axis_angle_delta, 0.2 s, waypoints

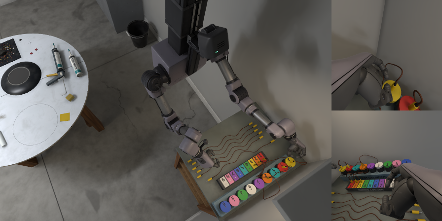R 562 -146 206, 9 71 -70, 96 -24 -12, 9, tips 16 30 109, 22 63 110, 5 44 74, -11 40 66, -27 37 60. L 827 255 146, 55 -48 -68, -58 -81 11, 4, tips 14 -33 109, 22 -59 110, 5 -45 64, -12 -43 56, -28 -40 51. Base. Camera 567 -483 1367, -32 21 -92, 56 83 -1

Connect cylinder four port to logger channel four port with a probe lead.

right position: 0.0 0.0 0.0; gripper: 0.8; thumb: 0.0 0.0 0.0; index: -0.1 -0.1 0.0; middle: 0.0 0.0 -0.1; ring: 0.0 0.0 -0.1; little: 0.0 0.0 0.0
left position: -1.5 1.3 3.5; rotation: 0.16 -0.98 -0.09 0.1; gripper: 0.9; thumb: 0.1 0.3 0.0; index: 0.0 -0.4 0.0; middle: 0.0 0.2 0.7; ring: 0.0 0.3 0.6; little: 0.1 0.3 0.6
base: 0.0 0.0 0.0
